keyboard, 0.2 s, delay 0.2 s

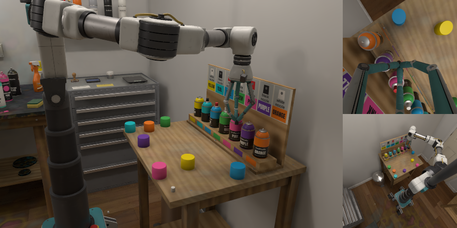R 246 351 954, -1 100 0, -80 -1 61, 1, tips 0 -8 198, 5 3 198, -6 4 198. Base. Camera 1364, 0 33 94, 100 -1 0

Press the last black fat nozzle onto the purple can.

> d4 w1 z6
